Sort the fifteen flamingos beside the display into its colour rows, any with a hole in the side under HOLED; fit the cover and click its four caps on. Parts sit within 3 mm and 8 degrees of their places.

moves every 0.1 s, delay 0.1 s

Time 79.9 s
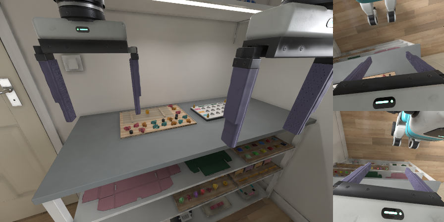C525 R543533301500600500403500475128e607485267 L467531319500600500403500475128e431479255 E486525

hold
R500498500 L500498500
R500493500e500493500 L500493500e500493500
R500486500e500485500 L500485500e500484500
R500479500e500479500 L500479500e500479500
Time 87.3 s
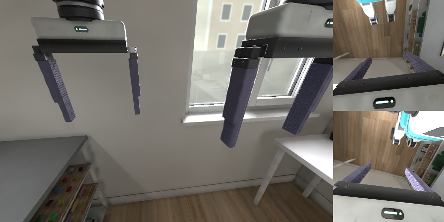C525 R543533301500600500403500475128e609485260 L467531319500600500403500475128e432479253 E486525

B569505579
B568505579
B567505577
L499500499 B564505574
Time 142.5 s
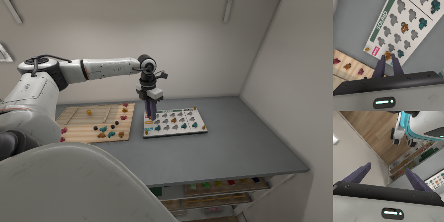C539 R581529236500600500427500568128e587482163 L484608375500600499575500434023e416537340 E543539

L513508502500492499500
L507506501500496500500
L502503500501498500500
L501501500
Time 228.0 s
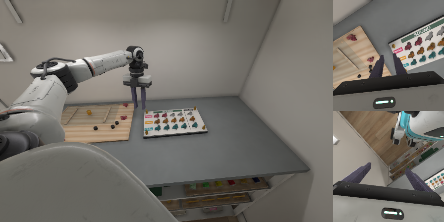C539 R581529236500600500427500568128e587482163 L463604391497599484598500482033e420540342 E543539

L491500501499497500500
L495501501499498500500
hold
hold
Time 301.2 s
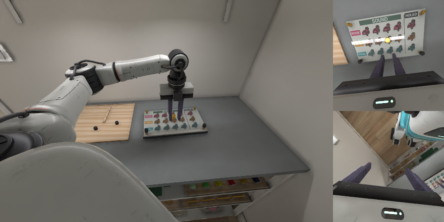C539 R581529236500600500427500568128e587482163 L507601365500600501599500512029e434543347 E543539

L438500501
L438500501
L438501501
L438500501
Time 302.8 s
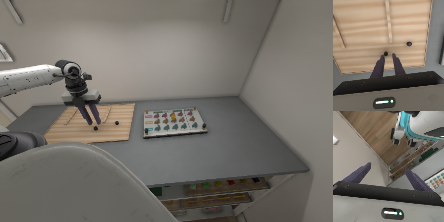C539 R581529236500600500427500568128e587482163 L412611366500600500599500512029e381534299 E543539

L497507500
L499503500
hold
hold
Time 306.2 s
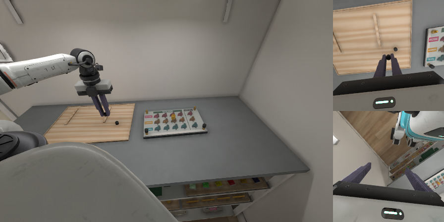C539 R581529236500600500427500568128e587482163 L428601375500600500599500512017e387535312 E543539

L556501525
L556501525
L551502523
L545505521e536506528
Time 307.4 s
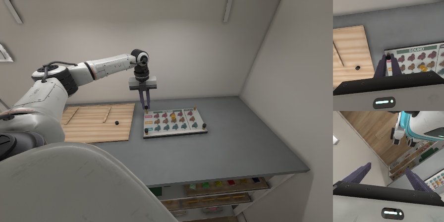C539 R581529236500600500427500568128e587482163 L473607395501600500599499512017e420542342 E543539

hold
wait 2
L500504499
L500507498500500501500
L500508499
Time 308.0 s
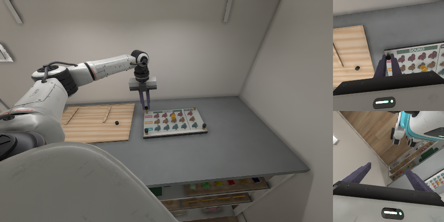C539 R581529236500600500427500568128e587482163 L473609395500600500599500512017e419542342 E543539

L501507500
L501506500
L501508500
L500508500499500500500
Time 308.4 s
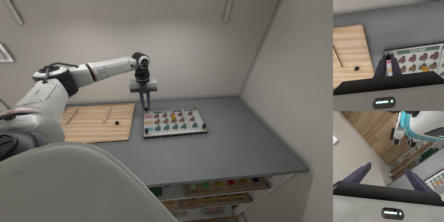C539 R581529236500600500427500568128e587482164 L473610395500600501599500512017e420543342 E543539

hold
hold
L501501499500500500510
L501501499499500500507
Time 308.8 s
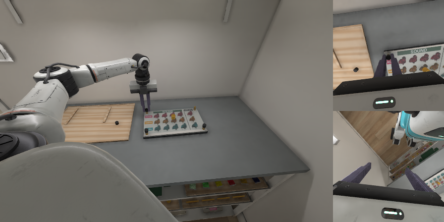C539 R581529236500600500427500568128e587482163 L473612395500600500599500512017e420543342 E543539

hold
hold
hold
hold
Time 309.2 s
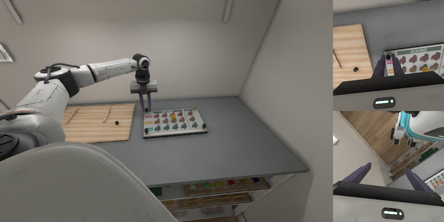C539 R581529236500600500427500568128e587482163 L473612395500600500599500512024e420543342 E543539

L500498500
L500493500
L500487500
L500489500
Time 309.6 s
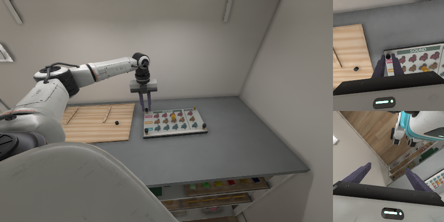C539 R581529236500600500427500568128e587482163 L473610394500600499599500512024e420543342 E543539

L500494500500500500476
hold
hold
L500503500
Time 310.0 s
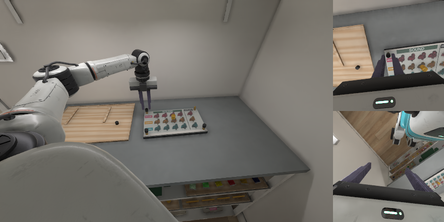C539 R581529236500600500427500568128e587482163 L473608394500600499599500512024e420542342 E543539

L500505500
L500504500
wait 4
L499506500
L499509500
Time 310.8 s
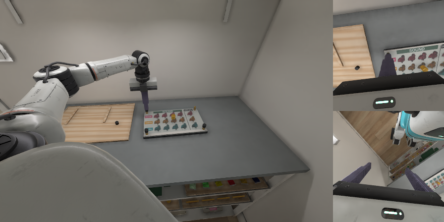C539 R581529236500600500427500568128e587482163 L473608395500600500599500512000e420543342 E543539

L499512500
L499515500
L499516500
L499517500
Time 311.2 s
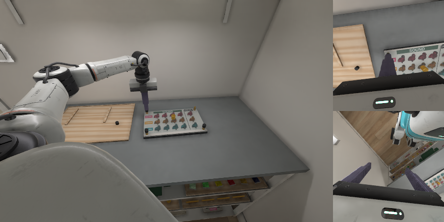C538 R581529236500600500427500568128e587482164 L473609395500600500599500512000e420543342 E543539

hold
hold
L499511500
L500505500
L500498500
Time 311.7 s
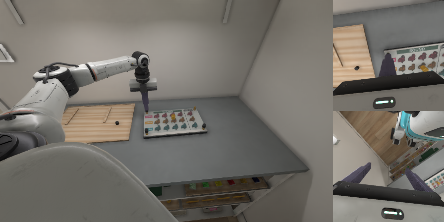C538 R581529236500600500427500568128e587482164 L473609395500600500599500512000e420543342 E543539

L499492500500500500500
L495487498502500500500
L490486495503500500529
L480489491505500500500
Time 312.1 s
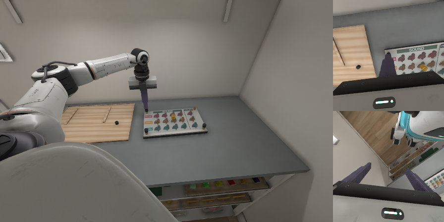C539 R581529236500600500427500568128e587481163 L472606394499600501599501512000e419542341 E543539

L471491488507500501500
L460493483510500501500
L453496479512500501500
L451503478512500502500
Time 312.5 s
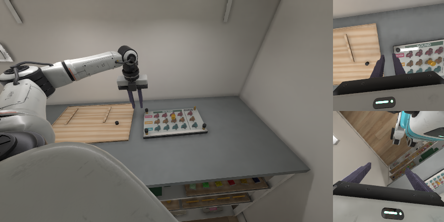C539 R581529236500600500427500568128e587481163 L460601389498599512599500512029e404540332 E543539

L455510479511500502500e461491452
L464517483509500501500
L473521487506500500500
L481522491504500501500
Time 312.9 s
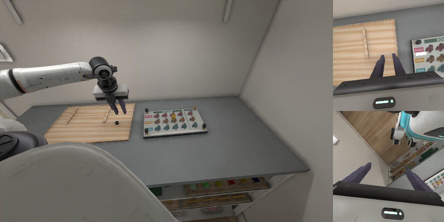C539 R581529236500600500427500568128e587482163 L441605380496596529599500512029e387535311 E543539

L488519495503500501500
L493514497
L496507499
L499503499
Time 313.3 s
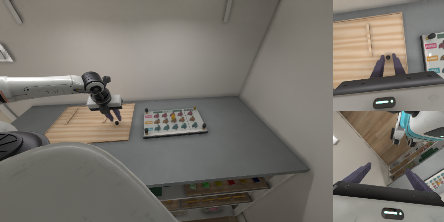C539 R581529236500600500427500568128e587482163 L435613377496594534599500512029e384533305 E543539

L500501500
hold
hold
hold
L500502500
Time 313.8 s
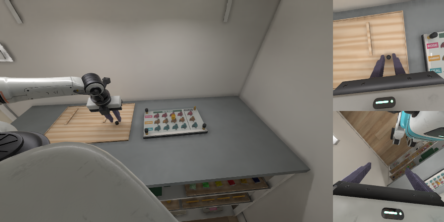C539 R581529236500600500427500568128e587482163 L434614377495594534599500512029e384533305 E543539

L500505501501500500500
L499509501
L499512500
L500510500
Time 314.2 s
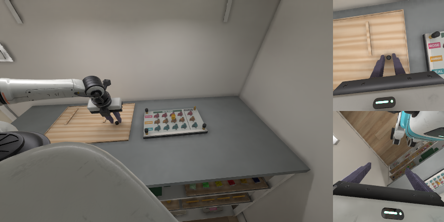C539 R581529236500600500427500568128e587482163 L434617377495594534599500512029e384533305 E543539

hold
L500501499
L500500499500500499471
hold
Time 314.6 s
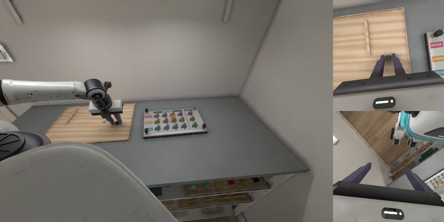C539 R581529236500600500427500568128e587482163 L434619377496594534599500512029e384533306 E543539

hold
hold
hold
hold
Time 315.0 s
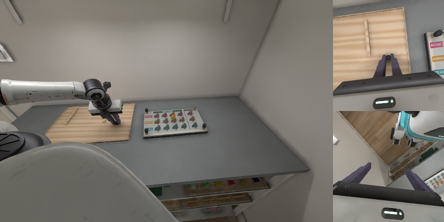C539 R581529236500600500427500568128e587482163 L434619377496594534599499512017e384533305 E543539

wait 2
L500498500
L500494500
L500488500
L501483501
L505477502e500504500
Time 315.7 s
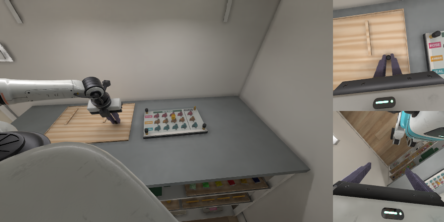C539 R581529236500600500427500568128e587482163 L434616377496594535599499512017e383533305 E543539

L512473503e502506505
L522475505
L531479507
L542485510
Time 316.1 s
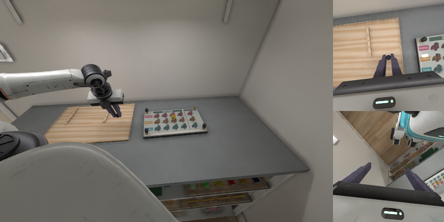C539 R581529236500600500427500568128e587482163 L440605379496594535599499512017e385535307 E543539

L552490513
L558496514
L560499515
L561500515
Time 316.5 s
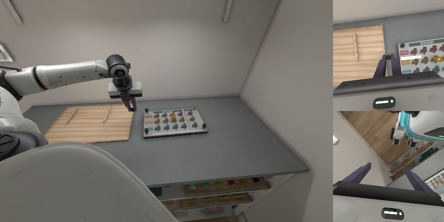C539 R581529236500600500427500568128e587482163 L461600384496594534599500512017e397538325 E543539

L562500515
L562500515e555505532
L561500515
L562499515
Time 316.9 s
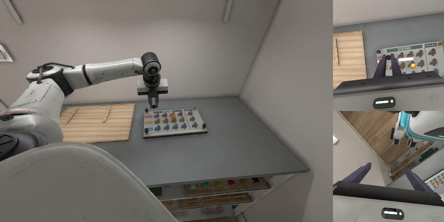C539 R581529236500600500427500568128e587481163 L488601390496594534599500513017e420542342 E543539

L562500514
L562500514
L561501515
L556503514
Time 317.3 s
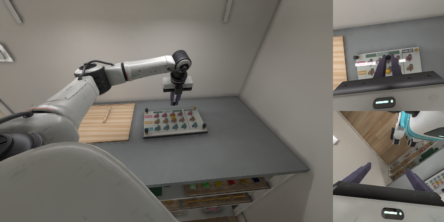C539 R581529236500600500427500568128e587481163 L515600396496594533599500513017e447544349 E543539

L550505512
L540508510
L530510509
L520511507
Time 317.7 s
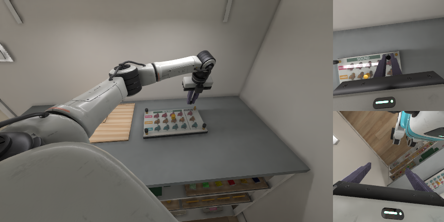C539 R581529236500600500427500568128e587481163 L537602401496594534599500513017e471544347 E543539

L513510504
L507506502
L503503501
hold
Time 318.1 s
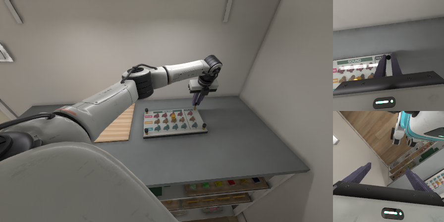C539 R581529236500600500427500568128e587481163 L543606403496594534599500513017e479545345 E543539

L500501501
hold
L500500500
hold
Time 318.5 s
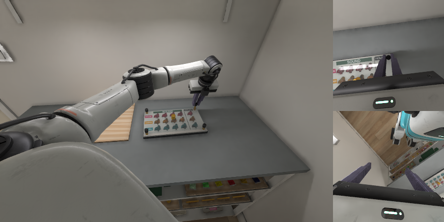C539 R581529236500600500427500568128e587482163 L543607403496594534599499512017e480545345 E543539

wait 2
L499503500500500501500
L499506499
L499508499
L499507500
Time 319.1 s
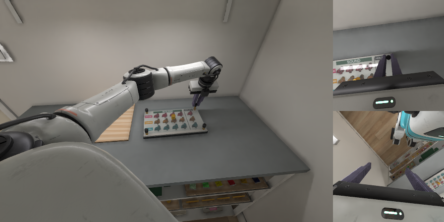C539 R581529236500600500427500568128e587482163 L543608403495594534599500512017e480546345 E543539

L500506500
L500507500
hold
hold
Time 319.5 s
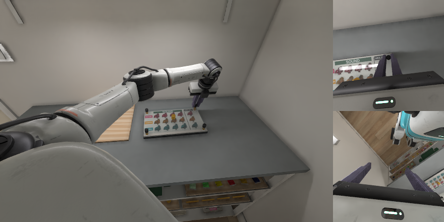C539 R581529236500600500427500568128e587482164 L543609404496594535599500512017e480547345 E543539

L500500500
L500494500
L500492501
hold
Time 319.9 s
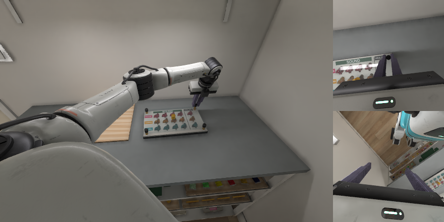C539 R581529236500600500427500568128e587481163 L543608403495594534599500512017e480546344 E543539

hold
L500500500
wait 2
L499503500
L499506500
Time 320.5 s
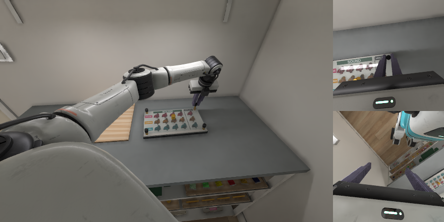C539 R581529236500600500427500568128e587482163 L543607403495594534599500512017e480545345 E543539

L500507500
L500507500
L500506500
L500506499
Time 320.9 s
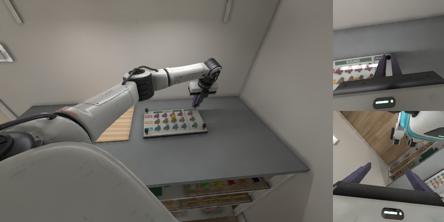C539 R581529236500600500427500568128e587481163 L543609403496594535599500512017e480546345 E543539

L499506499
L499505499
L499502499499500500500
hold
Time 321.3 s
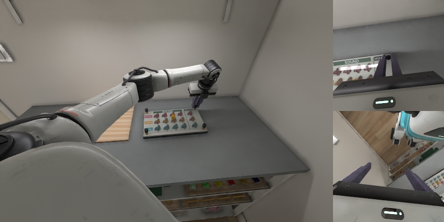C539 R581529236500600500427500568128e587481163 L543611403496594535599500512017e480547344 E543539

L499501499499500500510
L499500499499500500507
hold
L500500499
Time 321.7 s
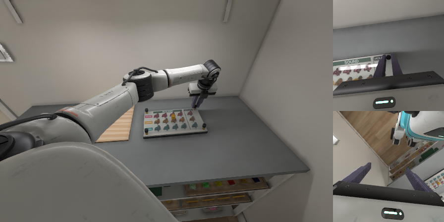C539 R581529236500600500427500568128e587482163 L543611403496594534599500512027e479547345 E543539

L500499500
L500493500
L500487501
L500488504
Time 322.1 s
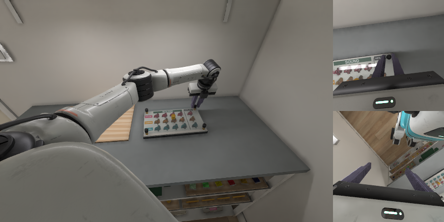C539 R581529236500600500427500568128e587481163 L543610403496594534599500512024e479547345 E543539

L499494508500500500476
L500498506
L500501502
L500503500
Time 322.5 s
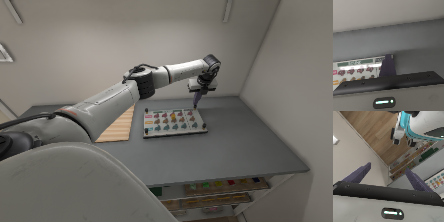C539 R581529236500600500427500568128e587481163 L543606405496594534599500512000e481545344 E543539

L500505500
hold
L500502500
hold
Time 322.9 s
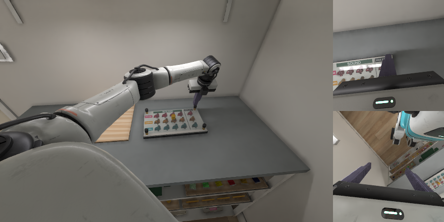C539 R581529236500600500427500568128e587482163 L543607406496594534599500512000e481545344 E543539

hold
L500505501
L500509501
L499511501
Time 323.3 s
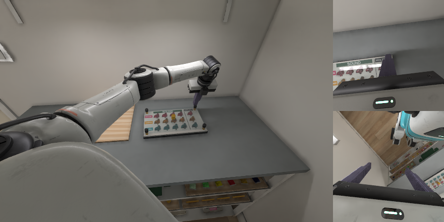C539 R581529236500600500427500568128e587482164 L543607406496594534599500512000e481545345 E543539

L499514502500500501500
L499515502
L499516503
hold
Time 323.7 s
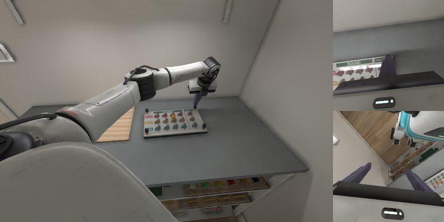C538 R581529236500600500427500568128e587482164 L543608406496594535599500512000e482546345 E543539

hold
L500510502
L500504501
L500497501
L500490501
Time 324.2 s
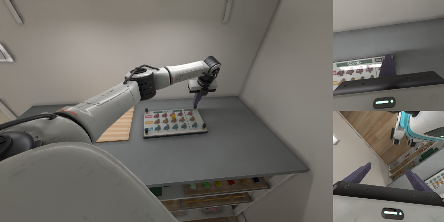C539 R581529236500600500427500568128e587482163 L543608406495594534599500512000e482545344 E543539

L500482500
L500479499
L497484496499500500500
L493490492497500499540
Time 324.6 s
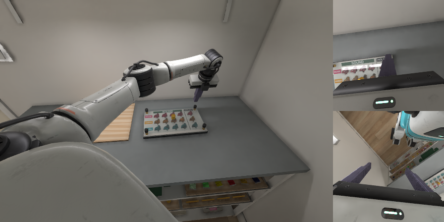C539 R581529236500600500427500568128e587481163 L543600405496594534599500512000e481542344 E543539

L487489486495500499540
L482483480492500499540
L475477472489500499540
L470473466488500499540
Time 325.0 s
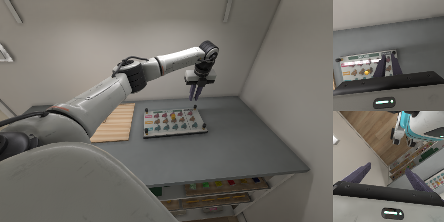C539 R581529236500600500427500568128e587481163 L536594398497597525599500512030e473540347 E543539

L469473465487500499540
L471474467487500499540
L476478473489500499540e478489502
L482483479491500500529e483488500
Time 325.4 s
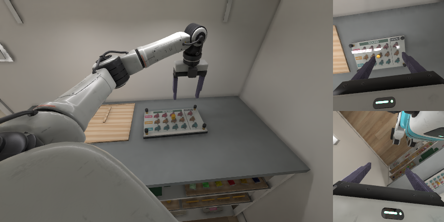C539 R581529236500600500427500568128e587482163 L523583384500600508599499512109e459538349 E543539

L488489485494500500500e489488500
L492494491496500500500e493492500
L496496495e494494499
L498499497e499496500
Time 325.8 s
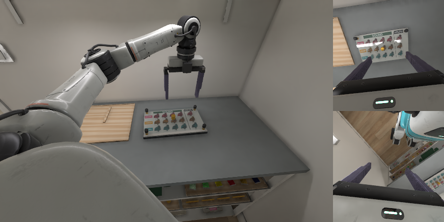C539 R581529236500600500427500568128e587482163 L518579378500600501599500512128e453533349 E543539

Le500497500
hold
hold
hold
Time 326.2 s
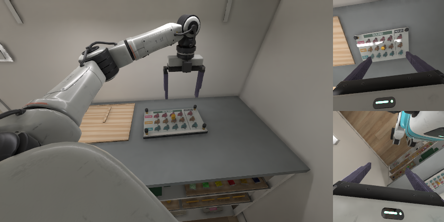C539 R581529236500600500427500568128e587481163 L518578378500600501599500512128e452532349 E543539

hold
hold
hold
hold
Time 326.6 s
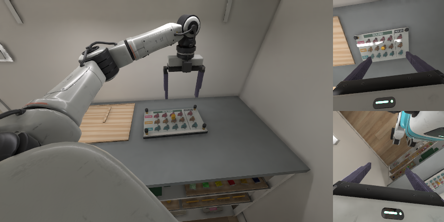C539 R581529236500600500427500568128e587482163 L518578378500600501599500512128e452532349 E543539

hold
hold
hold
hold
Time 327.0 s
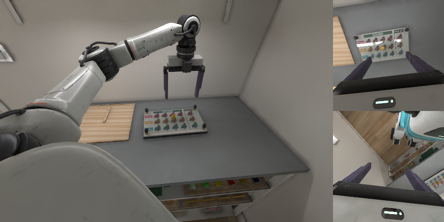C539 R581529236500600500427500568128e587482163 L518578378500600501599500512128e452532349 E543539

done
